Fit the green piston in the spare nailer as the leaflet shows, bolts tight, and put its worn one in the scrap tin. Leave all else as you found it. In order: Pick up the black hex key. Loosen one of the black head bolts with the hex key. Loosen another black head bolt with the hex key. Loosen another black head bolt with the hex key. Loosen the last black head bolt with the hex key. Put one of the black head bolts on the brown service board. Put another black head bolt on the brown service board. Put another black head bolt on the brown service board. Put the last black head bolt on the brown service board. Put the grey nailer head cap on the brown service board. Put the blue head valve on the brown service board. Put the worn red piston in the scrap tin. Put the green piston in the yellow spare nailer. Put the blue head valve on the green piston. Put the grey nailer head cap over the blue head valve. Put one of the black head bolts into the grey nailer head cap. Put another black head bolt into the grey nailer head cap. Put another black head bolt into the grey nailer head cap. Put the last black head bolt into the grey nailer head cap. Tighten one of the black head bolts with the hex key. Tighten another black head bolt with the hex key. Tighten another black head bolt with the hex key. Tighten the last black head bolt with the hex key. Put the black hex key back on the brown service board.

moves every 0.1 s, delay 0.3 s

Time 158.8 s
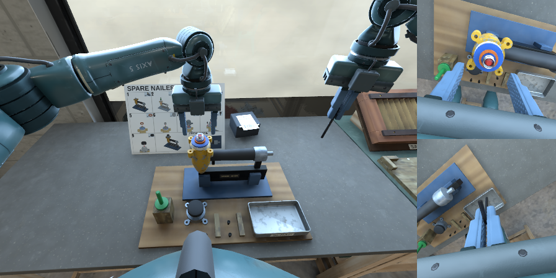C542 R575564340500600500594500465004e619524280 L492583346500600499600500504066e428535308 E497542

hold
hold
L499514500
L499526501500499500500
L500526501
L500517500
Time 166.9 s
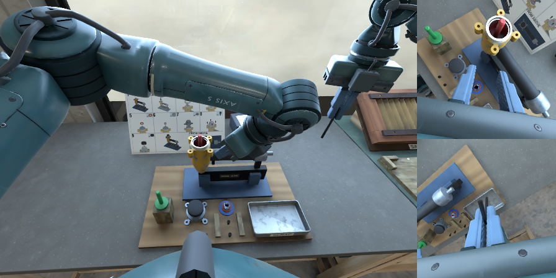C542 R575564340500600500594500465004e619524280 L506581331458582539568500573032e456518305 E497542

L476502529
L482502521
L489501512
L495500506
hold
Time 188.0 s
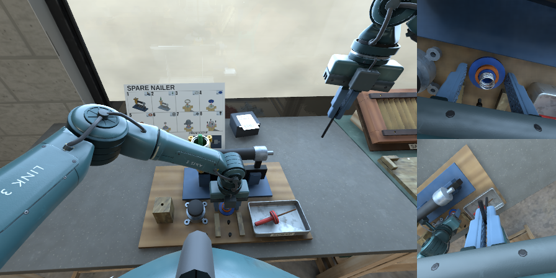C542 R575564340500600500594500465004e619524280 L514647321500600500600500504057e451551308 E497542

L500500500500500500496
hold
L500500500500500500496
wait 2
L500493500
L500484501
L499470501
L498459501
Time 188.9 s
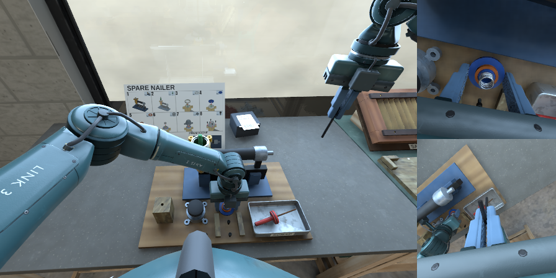C542 R575564340500600500594500465004e619524280 L514646321500600500600500504051e451551309 E497542

L497454502
L497454503
L498453503e492470499
L498453502e493471498
L498453502e492473497
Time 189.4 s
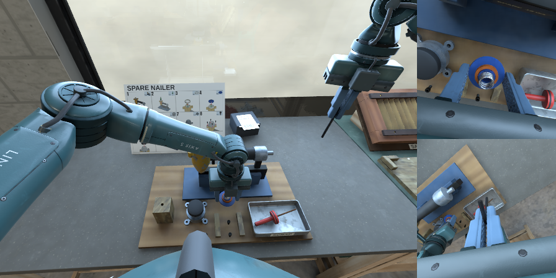C542 R575564340500600500594500465004e619524280 L513630322500600500600500504051e447540310 E497542

L497454502e492475496
L497454503
L497456503
L494461507
L491468511
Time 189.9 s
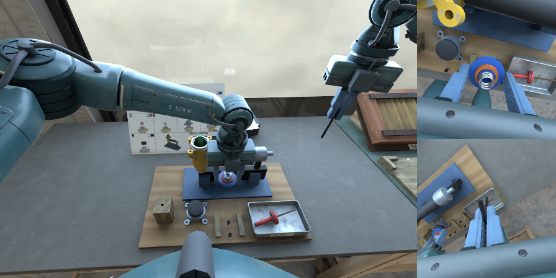C542 R575564340500600500594500465004e619524280 L512605324500600500600500504051e442526308 E497542

L488477515
L485484519
L481492523
L478498527
L476502528
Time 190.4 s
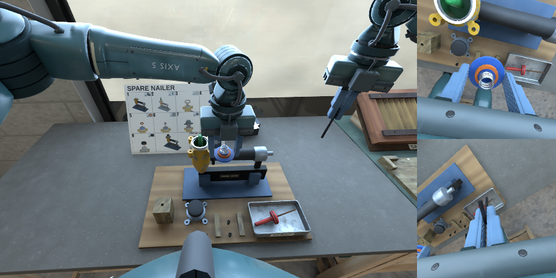C542 R575564340500600500594500465004e619524280 L508585329500600500600500504051e437517306 E497542

L477503528
L482503522
L489503513
L494503507
L497502504
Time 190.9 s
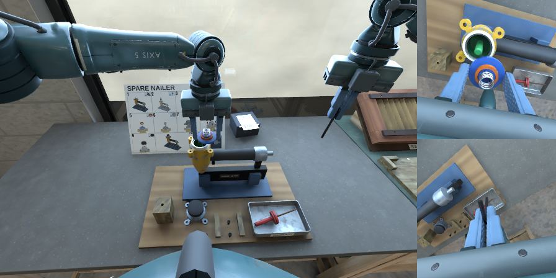C542 R575564340500600500594500465004e619524280 L495584344500600500600500504051e430520306 E497542

L498501502
Le500496499
hold
L501499500
hold
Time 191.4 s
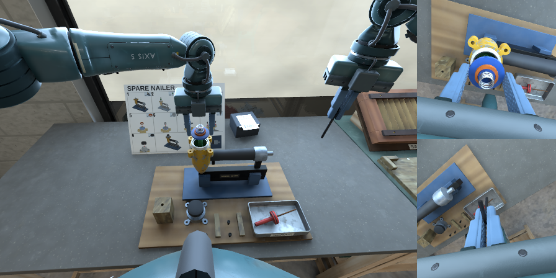C542 R575564340500600500594500465004e619524280 L492585347500600500600500504051e430521306 E497542

hold
hold
L500501500
L500502500500501499500
L500504500
L500505500
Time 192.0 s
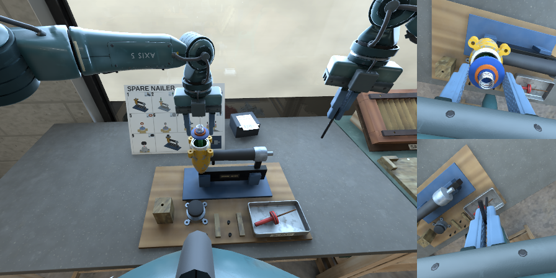C542 R575564340500600500594500465004e619524280 L492585347500600500600500504051e430520306 E497542

L500506500
L500506500
L500505500
L500505500
L500506499
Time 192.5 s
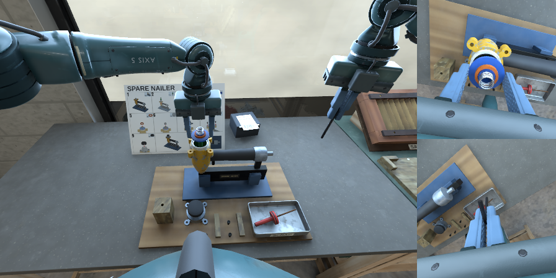C542 R575564340500600500594500465004e619524280 L493588347501600500600499503051e430522306 E497542

L500506499
L499506500
L499506501
L500506501
L500504500
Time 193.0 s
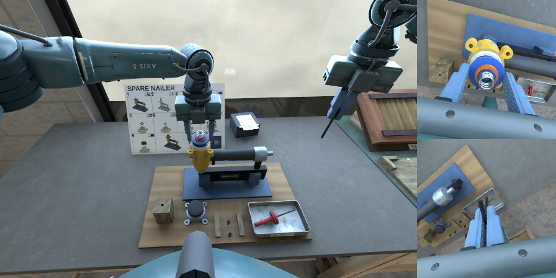C542 R575564340500600500594500465004e619524280 L492591347501600500600499503051e429523307 E497542

hold
hold
L500500500
hold
L500500500500500500513
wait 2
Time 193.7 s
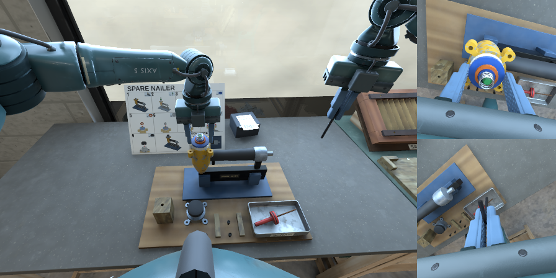C542 R575564340500600500594500465004e619524280 L492593347501600500600499503051e429524307 E497542

hold
hold
hold
L500480499
L499462494500500500504
L497469479
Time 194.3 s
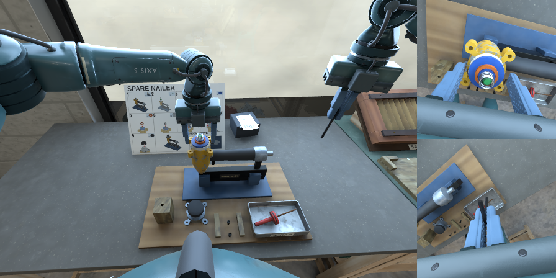C542 R575564340500600500594500465004e619524280 L492593347501600500600499503064e429524307 E497542

L495489463500500501506
L494503455e480488491
L494509454500499500504
L495517459
L496525467
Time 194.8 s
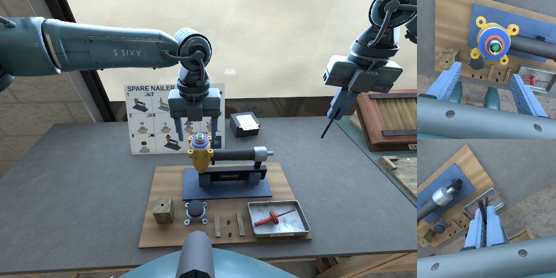C542 R575564340500600500594500465004e619524280 L491582336500600500600500503074e425517304 E497542

L497534477499500501500
L498540486
L500546493
L500551498e507523508
L500552500
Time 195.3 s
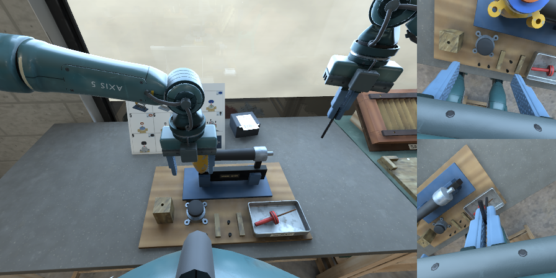C542 R575564340500600500594500465004e619524280 L489597318500600500600500504078e418520303 E497542

L500552501
L500553501
L499549501
L500530500
L500510500
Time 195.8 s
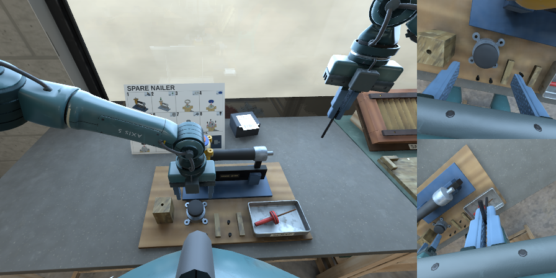C542 R575564340500600500594500465004e619524280 L489622317500600500600501504078e422531307 E497542

hold
hold
hold
hold
L500511500
L499522500
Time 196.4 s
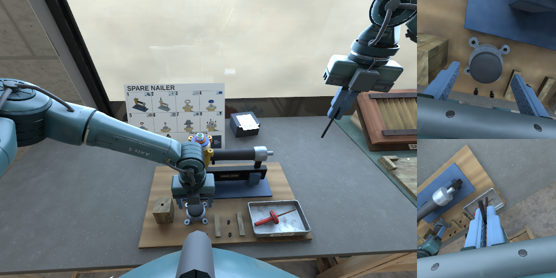C542 R575564340500600500594500465004e619524280 L488633317500600500600500504078e424540308 E497542

L499526500
L499524500
L500519500
L500513500e503507500
L500506500e502502500
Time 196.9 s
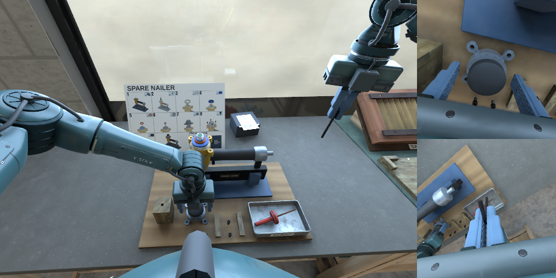C542 R575564340500600500594500465004e619524280 L488641317500600500600500504078e425544308 E497542

L500502500e500499500
Le499499500
L500500500500500500495
hold
hold
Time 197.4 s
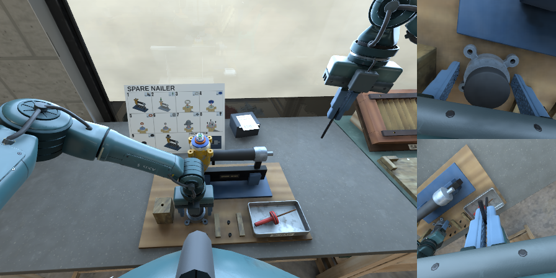C542 R575564340500600500594500465004e619524280 L488647317500600500600500504078e427548308 E497542

L500500500500500500495
hold
L500500500500500500495
hold
L500500500500500500495
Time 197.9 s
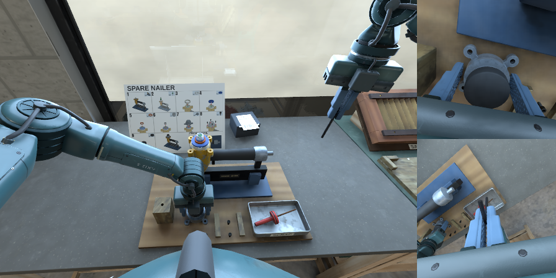C542 R575564340500600500594500465004e619524280 L488646317500600500600500504068e427548308 E497542

hold
L500500500500500500495
hold
L500500500500500500495
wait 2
L500486500
L500471500
L500458500
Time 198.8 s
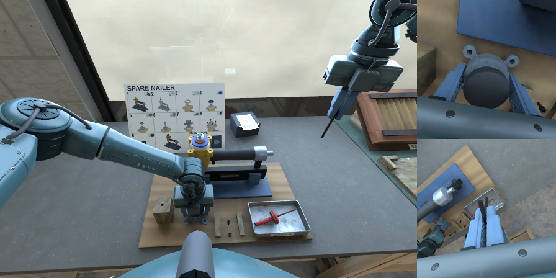C542 R575564340500600500594500465004e619524280 L488646317500600500600500504060e427548308 E497542

L500452499500500500500
L500449499e491466496
L500449499
L500449499
L500449500
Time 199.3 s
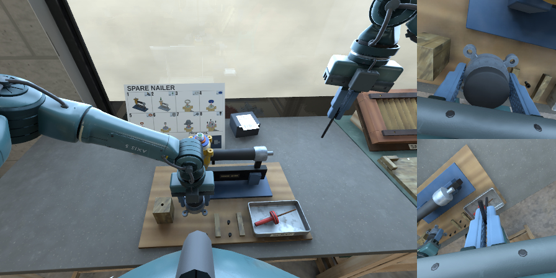C542 R575564340500600500594500465004e619524280 L488627317500600500600500504060e423538308 E497542

L500450500
L500450500
L500453502e496475491
L501457505
L502465512
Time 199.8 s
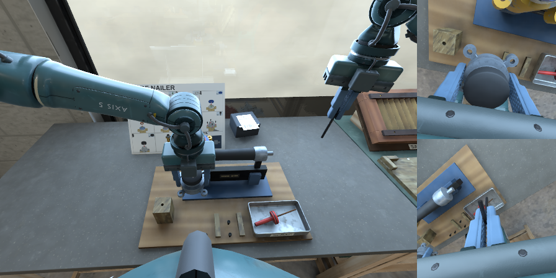C542 R575564340500600500594500465004e619524280 L488599317500600500600500504060e418522304 E497542

L503474519
L504484526
L504492532
L505498536
L505502539
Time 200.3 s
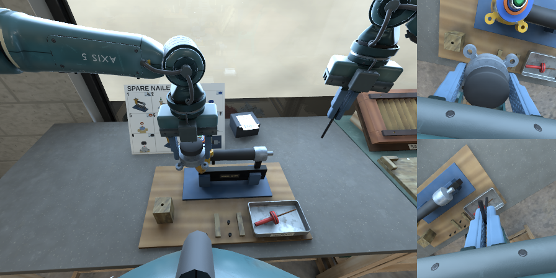C542 R575564340500600500594500465004e619524280 L489580323500600500600500504060e418513301 E497542

L505505539
L505507534e519507506
L503508522
L501509509
L500508502
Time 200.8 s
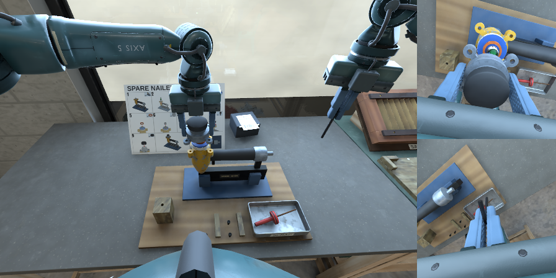C542 R575564340500600500594500465004e619524280 L492581345500600500600500504060e429518305 E497542

L500505500
hold
hold
L500500500
hold
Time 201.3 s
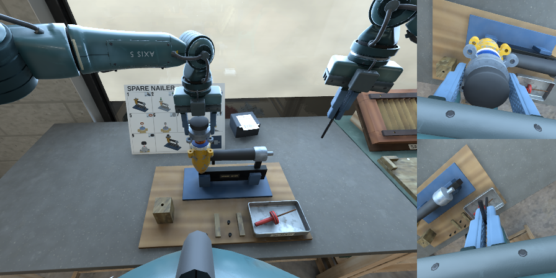C542 R575564340500600500594500465004e619524280 L492585347500600500600500504060e430520306 E497542

hold
L500501500
L501503501
L501505501
L500506500
L499506500
L499505500
L500505500
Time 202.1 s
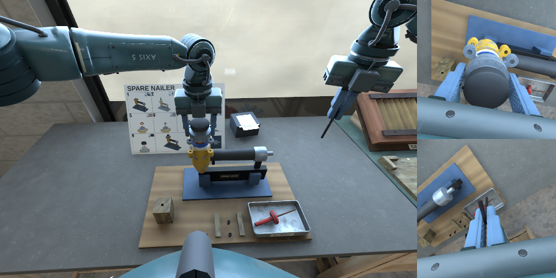C542 R575564340500600500594500465004e619524280 L492586347500600500600500504060e430520306 E497542

L500505500
L500506500
L500506500
L500505500
L501505500
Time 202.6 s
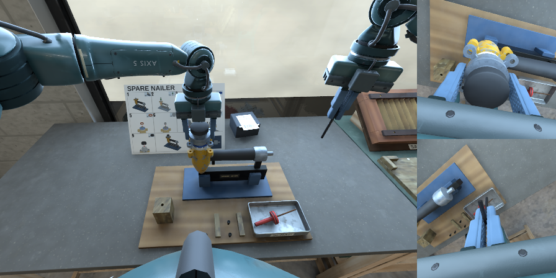C542 R575564340500600500594500465004e619524280 L492590347500600500600500504060e430522307 E497542

L501506500
L500506500
L499505500
L500505500
L500504500
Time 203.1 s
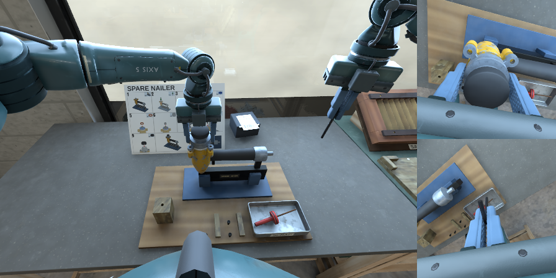C542 R575564340500600500594500465004e619524280 L492593347500600500600500504060e430524307 E497542

L500502500
hold
hold
L500501500500500500513
hold
hold
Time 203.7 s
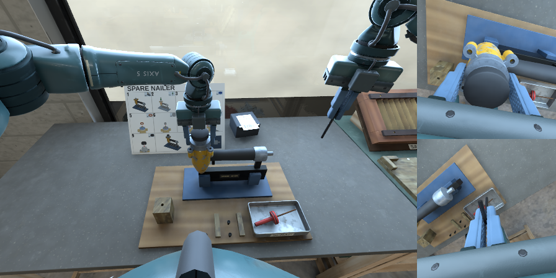C542 R575564340500600500594500465004e619524280 L492595347500600500600500504060e430525307 E497542

hold
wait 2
L500479499
L500459497500497500495
L499459483500484500500
L498474468499468500495e484474488
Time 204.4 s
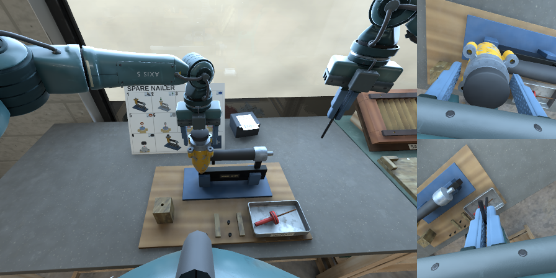C542 R575564340500600500594500465004e619524280 L492594347500600500600500504073e430523307 E497542

L496490459500458499500e483476488
L496503456500453500495e484480488
L496517460499451500500e490488492
L497527467499451499495e495494496
L498535472499452499500e500498499
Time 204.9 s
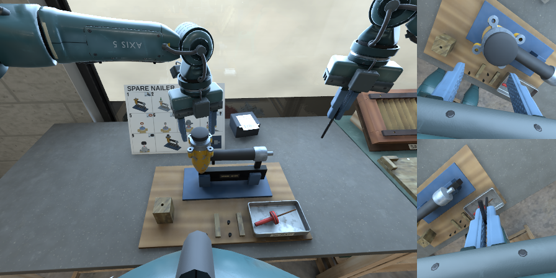C542 R575564340500600500594500465004e619524280 L492580336500600501590500543064e425513303 E497542

L498540474499451499495
L498543474499451500500
L498543474500451500495
L498542475500451500500
L498542475500451499495e520505506
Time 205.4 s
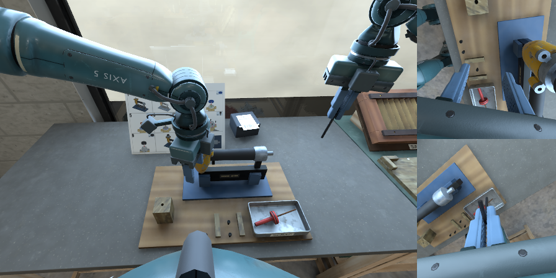C542 R575564340500600500594500465004e619524280 L490597316500600500513500599049e424510301 E497542

L498541477500451499500e521508507
L498539480500451500495e519514508
L499543485499453500500e505536513
L499545491499458499495e490556514
L499534496500474499500e489548508
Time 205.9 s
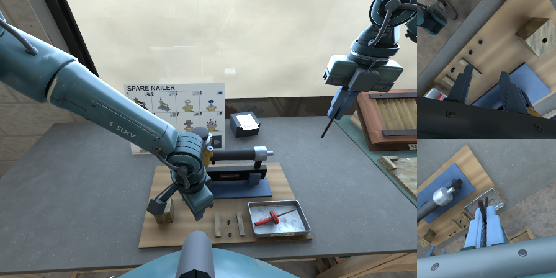C542 R575564340500600500594500465004e619524280 L489618304500600500437500577039e432512304 E497542

L499520499501490500495e494528503
Le497511501
L500501500500500500495
hold
hold
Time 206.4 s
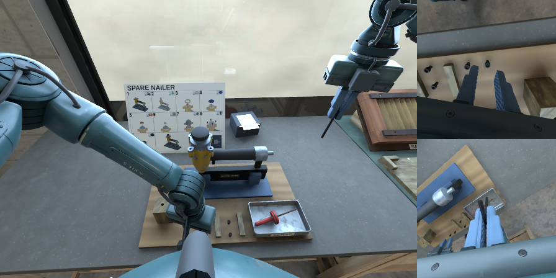C542 R575564340500600500594500465004e619524280 L488637299500600500404500529024e431533309 E497542

L500507500
L500514501e499515501
L499516501e495523500
L499515501e496519500
L499509500e500510499
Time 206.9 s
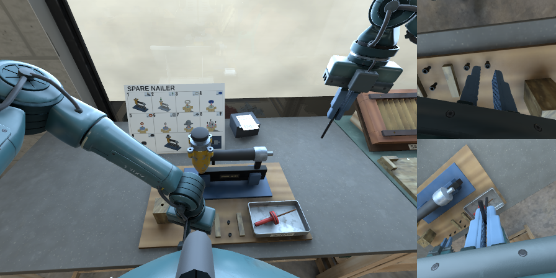C542 R575564340500600500594500465004e619524280 L488639299500600500404500530019e431537309 E497542

Le502502500
L500500500
L500500500500500501493
hold
L500500500500500500494
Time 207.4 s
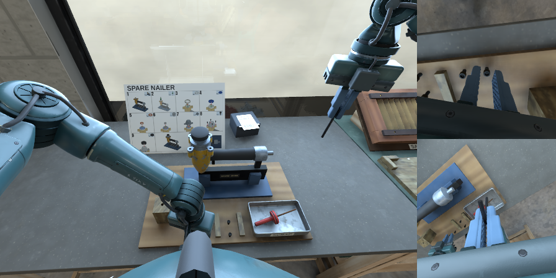C542 R575564340500600500594500465004e619524280 L488644299500600500405500530019e430541309 E497542

hold
L500500500500500500497
hold
L500500500
hold
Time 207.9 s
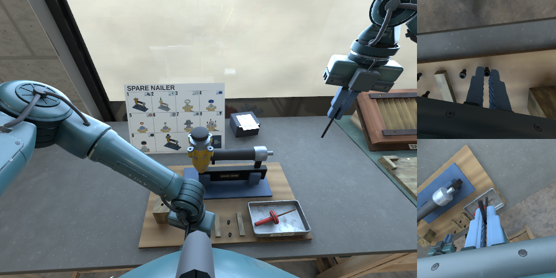C542 R575564340500600500594500465004e619524280 L488644299500600500405500530009e430541309 E497542

L500500500500500500497
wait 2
L499482500500496500500
L498464502500492499500
L494455507500488499500
L489454511500486500500
L485453515500485500500
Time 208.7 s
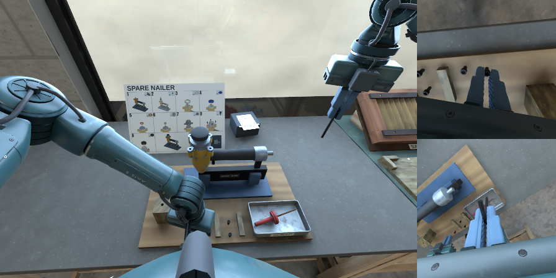C542 R575564340500600500594500465004e619524280 L488638299500600500403500526009e429539309 E497542

L484453517500485500500e475469486
L483452518499484500500
L484453517499484500500
L484454517500485500500
L484454519500485500500
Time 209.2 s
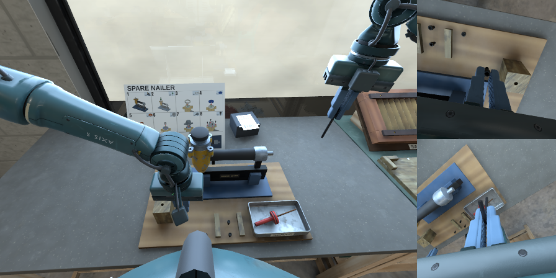C542 R575564340500600500594500465004e619524280 L480611308500600500400500496009e413520302 E497542

L487459523500484500500
L492466527500484500500
L499476535500485501500
L504486541499485501500e518496508
L509494547499485500500e525501513
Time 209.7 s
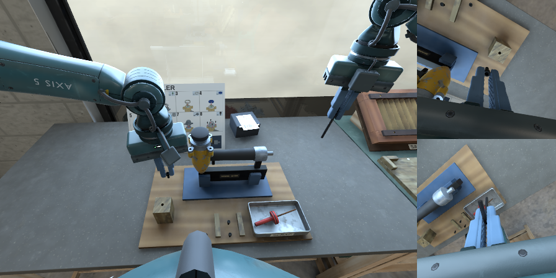C542 R575564340500600500594500465004e619524280 L473589318501600500405501469009e405512295 E497542

L513498550500484500500
L514500550501484500500
L514502546501485500500
L516508534501485500500
L519513520501486500500
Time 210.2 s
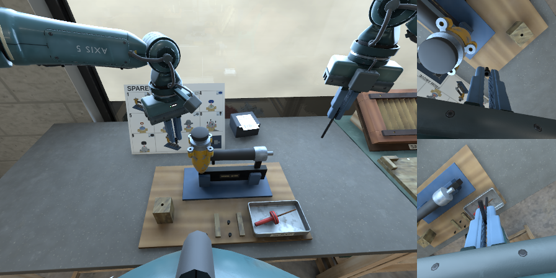C542 R575564340500600500594500465004e619524280 L477584342500600499418499443009e415512299 E497542

L514513509501491500500
L506511502
L501506499
hold
hold
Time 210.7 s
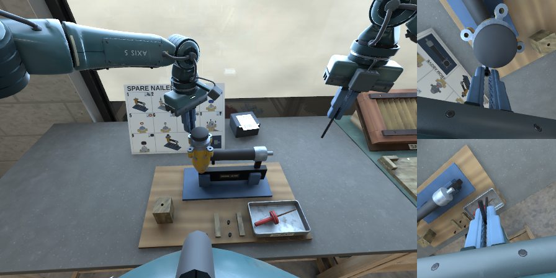C542 R575564340500600500594500465004e618524280 L484588355500600500432500426009e429517305 E497542

L500500500
hold
L499502500
L499503500
L499505500
L499506501
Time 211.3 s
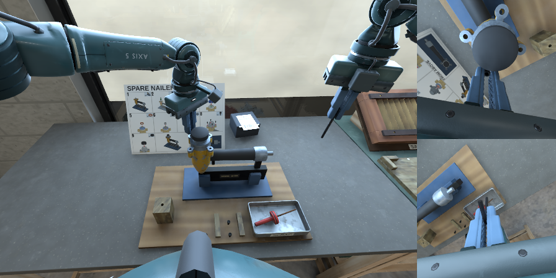C542 R575564340500600500594500465004e619524280 L485589354500600500432500427009e430518305 E497542

L500506500
L500505500
L500505500
hold
hold
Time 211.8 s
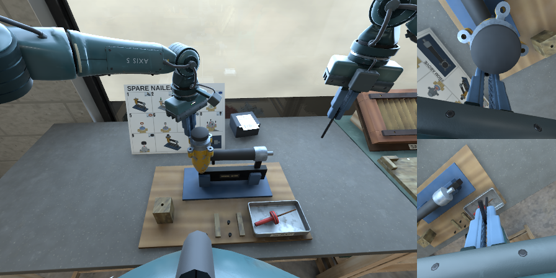C542 R575564340500600500594500465004e619524280 L484592354500600500432500427009e429519306 E497542

L500502501500500500510
hold
hold
hold
L501499499
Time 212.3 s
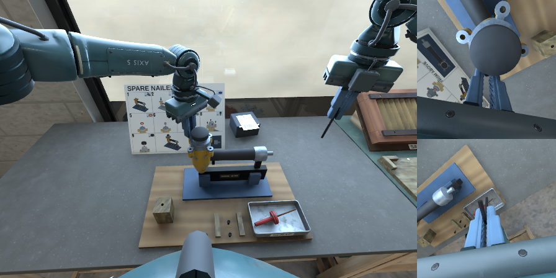C542 R575564340500600500594500465004e619524280 L484593355500600500432500427015e429520306 E497542

L501487499500504500500
L500470500500509500500
L503460497500516500500
L508459492500523500500
L517468486500527500500
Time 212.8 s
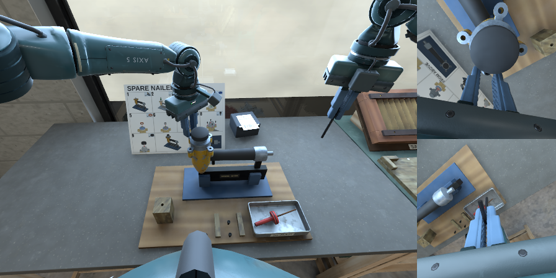C542 R575564340500600500594500465004e619524280 L484589354500600500429500430019e429519306 E497542

L526482480500528500500
L533493474500528501500
L537498470500527500500
L541500468500527500500
L541501467500527500500
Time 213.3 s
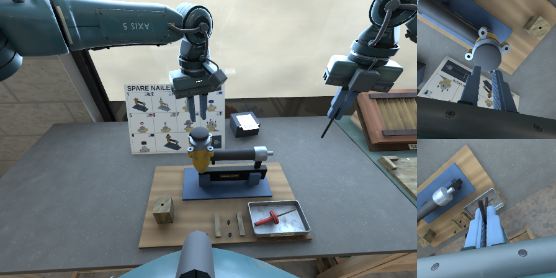C542 R575564340500600500594500465004e619524280 L495573346500600500404500473019e433512304 E497542

L539503468500527500500
L536505469500527500500e524500499
L527513473500527500500e519504501
L518523476500527500500e512510503
L508534480500527500500
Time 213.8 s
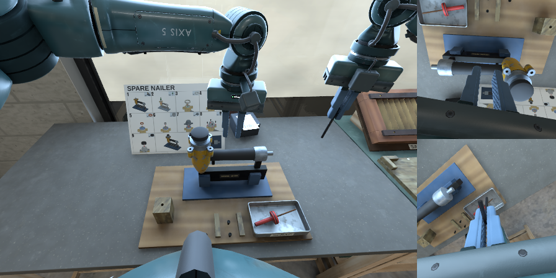C542 R575564340500600500594500465004e619524280 L514574330500600500402500519019e443511304 E497542

L499543484500527500500
L495547486500527500500
L493549486499527500500
L493549486500527500500
L492549486500527500500
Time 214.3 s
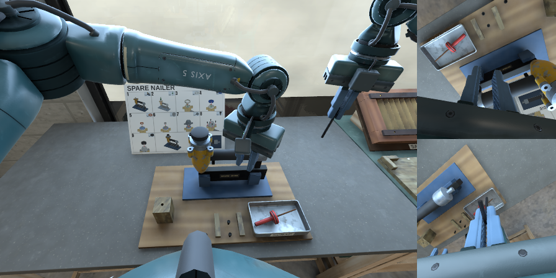C542 R575564340500600500594500465004e619524280 L520593318500600500427499569019e448520307 E497542

L493548487500527500500
L494546488500527500500
L495548491500527500500
L496551494500525500500
L498541497500518500500
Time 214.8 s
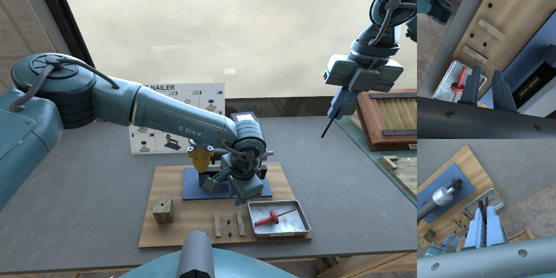C542 R575564340500600500594500465004e619524280 L516617311500600500465500594019e447532309 E497542

L499525499e506511499
L500511500e503504499
Re500500500 L500503500e500501500
hold
hold
